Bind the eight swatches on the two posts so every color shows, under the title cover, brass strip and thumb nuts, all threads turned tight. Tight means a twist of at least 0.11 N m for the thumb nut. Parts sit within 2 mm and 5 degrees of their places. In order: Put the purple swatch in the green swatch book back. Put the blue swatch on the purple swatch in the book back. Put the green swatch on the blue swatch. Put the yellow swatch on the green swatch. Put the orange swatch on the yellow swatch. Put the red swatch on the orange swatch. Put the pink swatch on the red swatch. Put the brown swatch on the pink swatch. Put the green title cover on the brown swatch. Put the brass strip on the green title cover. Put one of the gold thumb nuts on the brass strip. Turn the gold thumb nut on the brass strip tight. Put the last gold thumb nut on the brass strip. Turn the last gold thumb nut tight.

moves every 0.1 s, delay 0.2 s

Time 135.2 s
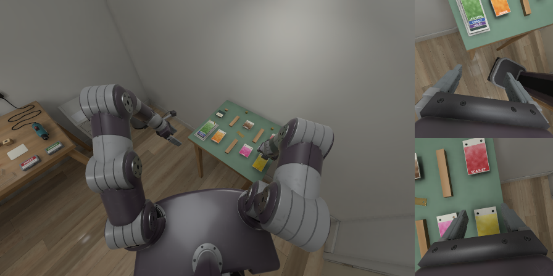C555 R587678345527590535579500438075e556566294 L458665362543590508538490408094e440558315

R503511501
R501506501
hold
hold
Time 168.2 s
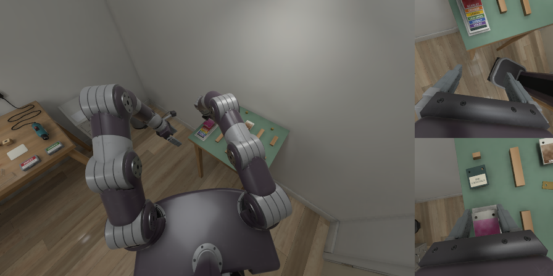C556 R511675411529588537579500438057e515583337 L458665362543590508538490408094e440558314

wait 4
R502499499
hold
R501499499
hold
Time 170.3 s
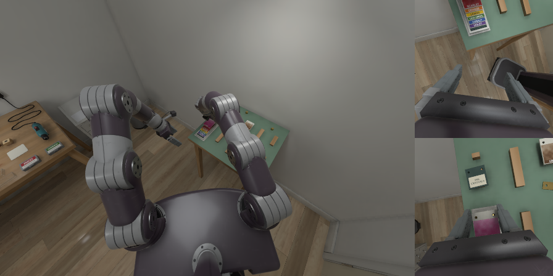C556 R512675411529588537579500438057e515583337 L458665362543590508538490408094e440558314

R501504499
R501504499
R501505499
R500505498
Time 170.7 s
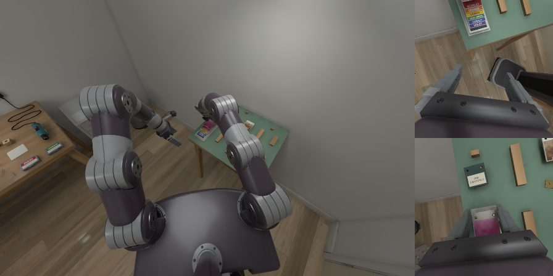C556 R512678411530588537578500438057e515585338 L458665362543590508538490408094e440558314

R500503498
R500501499
hold
R501499499
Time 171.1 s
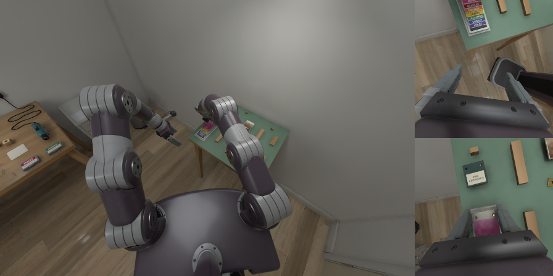C556 R511680411530588537578500438057e515586338 L458665362543590508538490408094e440558314

hold
R501499499500500500518
hold
hold
hold
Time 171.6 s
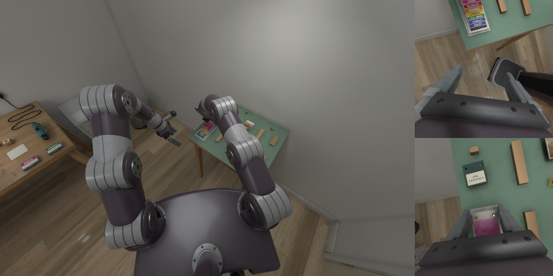C556 R512680411530588537578500438061e515587338 L458665362543590508538490408094e440558314

R500493499
R500482499
R510476499
R528476498
R543484499501500500500
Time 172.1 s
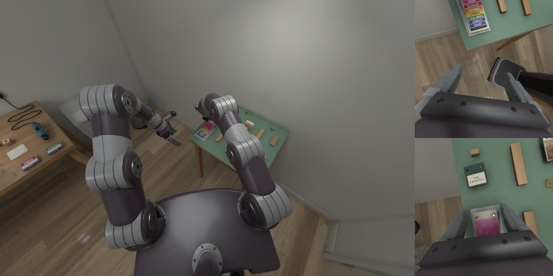C556 R511678411530588537578500438075e515584337 L458665362543590508538490408094e440558314

R553494499
R557502499
R558505500501500499500
R557506500
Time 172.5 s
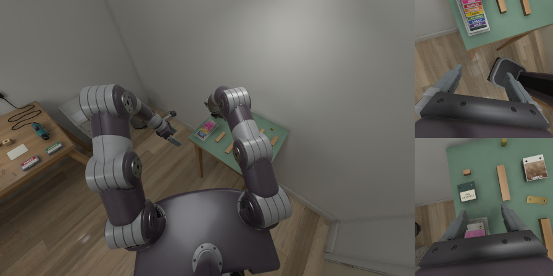C556 R527670411529588538578500438075e524576337 L458665362543590508538490408094e440558314

R556507499501500499500
R556507499
R554506499501500499500
R549506499
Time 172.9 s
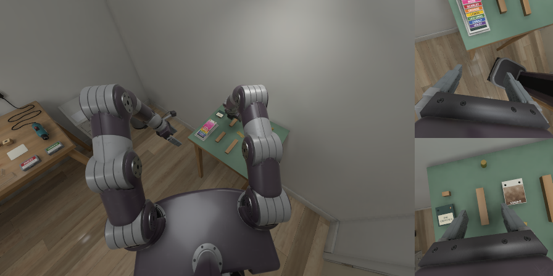C556 R552673411530587538578500438075e538575339 L458665362543590508538490408094e440558314

R539506499
R529506499
R519505499
R509503500
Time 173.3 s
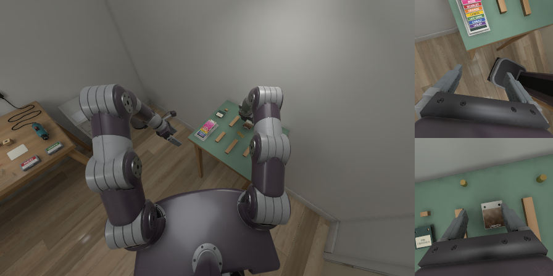C556 R572677411530587539579500438075e550577340 L458665362543590508538490408094e440558314

R503501499
hold
hold
hold
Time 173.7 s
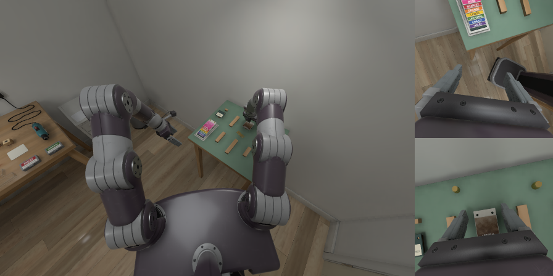C556 R578679411531587539578500438075e553579340 L458665362543590508538490408094e440558314

hold
hold
hold
R499499499
R498499499
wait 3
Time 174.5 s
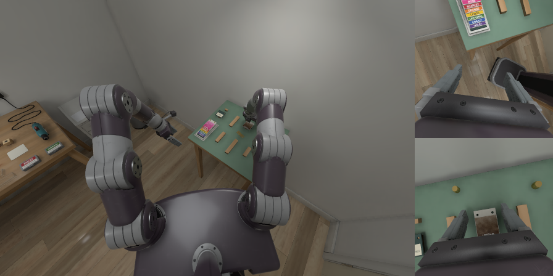C556 R577678411531587539578500438075e553579340 L458665362543590508538490408094e440558314

R500506500
R501513501
R501514501
R501511501
R500505500
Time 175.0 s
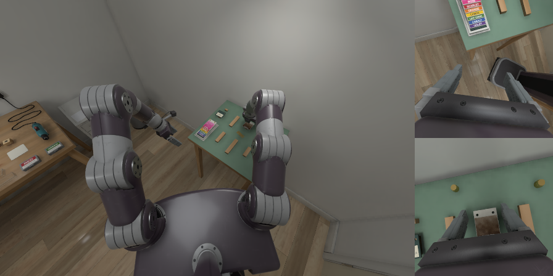C556 R578681412531587539578500438075e553581341 L458665362543590508538490408094e440558314

R500501499
hold
hold
R499499499500500500460
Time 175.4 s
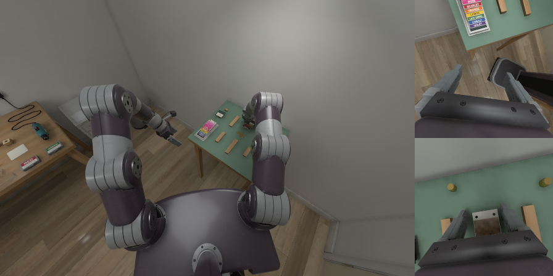C556 R578685412531587539578500438075e553584342 L458665362543590508538490408094e440558314

R499499499500500500460
R500499499500500500460
R500499499500500500490
R500494498500500500490
R500485498500500500490
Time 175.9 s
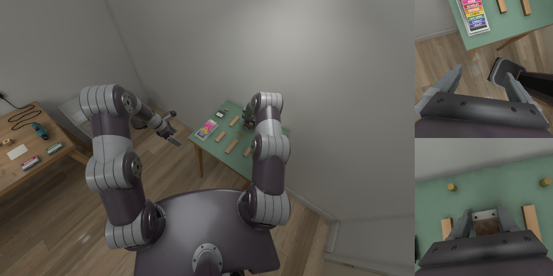C556 R578685412531587539578500438057e553584342 L458665362543590508538490408094e440558314

R492476499
R479470499
R465473498
R455481497
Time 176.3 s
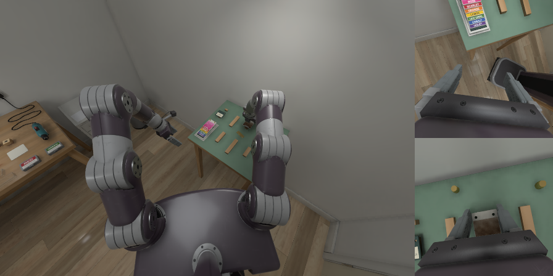C556 R577679412531587539578500438057e552580341 L458665362543590508538490408094e440558314

R450489497
R448494497500500500500
R448498497
R447499498
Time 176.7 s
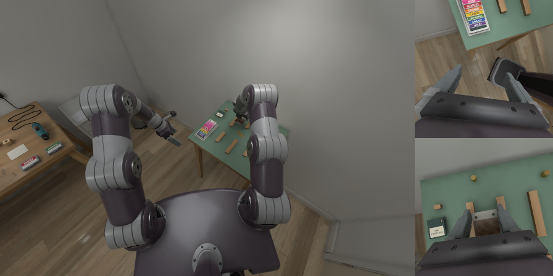C556 R559671412531587539578500438057e542573338 L458665362543590508538490408094e440558314

R448499498
R448499498
R449500498
R452500498
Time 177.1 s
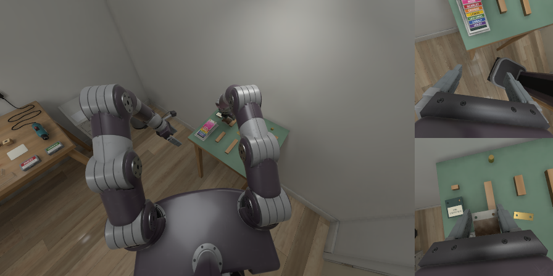C556 R540670411531587539578500438057e529574337 L458665362543590508538490408094e440558314

R459501498
R469504498
R480507499
R491509499
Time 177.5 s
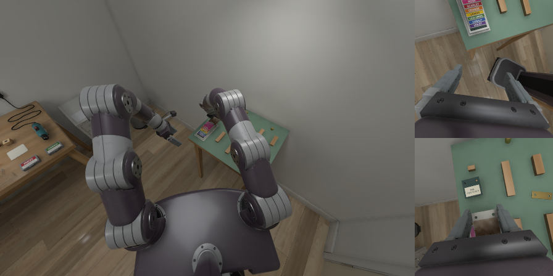C556 R517671411531587539578500438057e518579336 L458665362543590508538490408094e440558314

R498507499
R500503499
hold
hold
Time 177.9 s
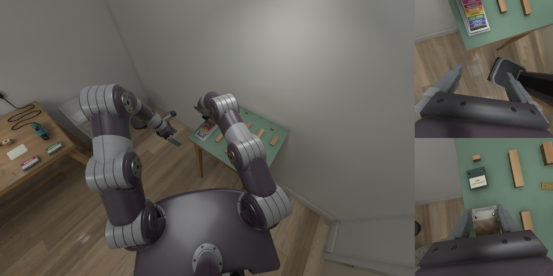C556 R511674411531587539578500438057e514583336 L458665362543590508538490408094e440558314

hold
hold
R502499499
hold
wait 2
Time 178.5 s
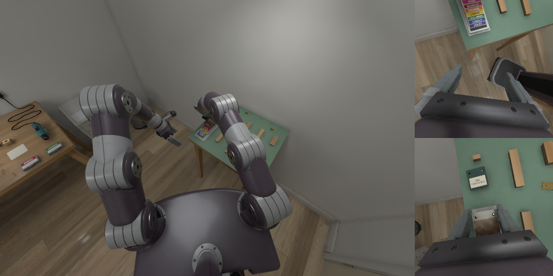C556 R511675411531587539578500438057e514583336 L458665362543590508538490408094e440558314

R501499499
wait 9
R500501498500502500500
R500502498
R500503499
R501503499
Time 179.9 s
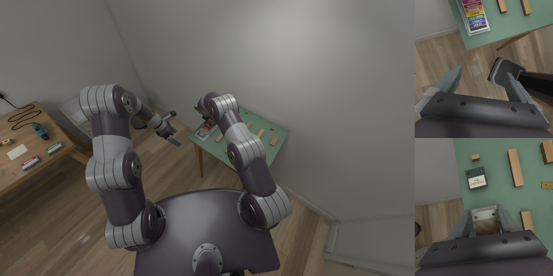C556 R511675411532587538577500437057e514583337 L458665362543590508538490408094e440558314

R501504499
R500503499
R500503499
R501503499
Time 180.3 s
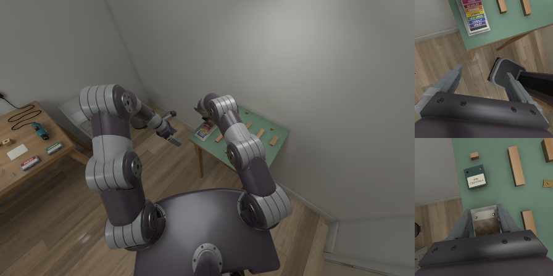C556 R511677411532587538577500436057e514585337 L458665362543590508538490408094e440558314

R501504499
hold
hold
hold
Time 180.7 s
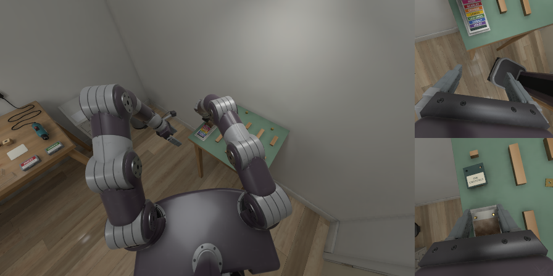C556 R511679411531587538577500436057e514586337 L458665362543590508538490408094e440558314

R501500498500500500518
hold
hold
R500499499
R500496499
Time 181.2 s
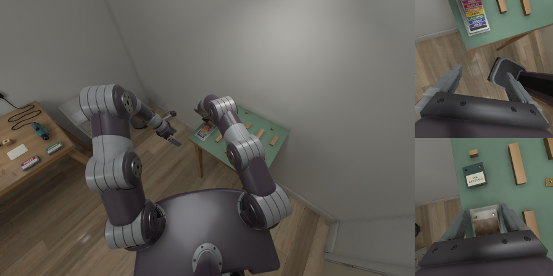C556 R512679410532587538577500436075e514586337 L458665362543590508538490408094e440558314

R500490499
R501482499
R501474499
R501474499
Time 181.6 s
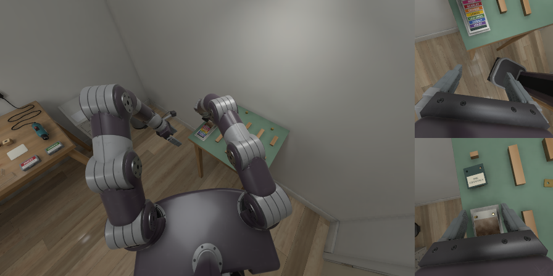C556 R511677410532587538577500437075e514585337 L458665362543590508538490408094e440558314

R500480499
R500488500
hold
hold
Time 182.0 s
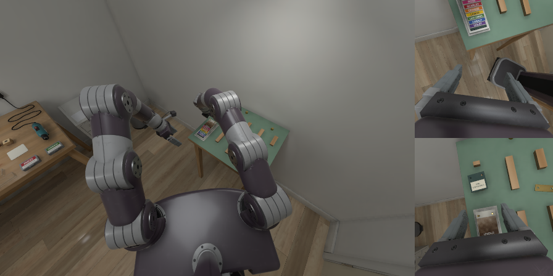C556 R511667411531587538577500437075e515579335 L458665362543590508538490408094e440558314

hold
B502503500
R501499498 B508511500
B516523500
B524534500
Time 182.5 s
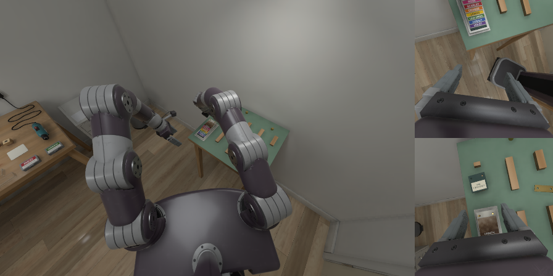C556 R511667411531587538577500436075e515578335 L458665362543590508538490408094e440558315

B529543500
B534549499
B535550499
B534549500
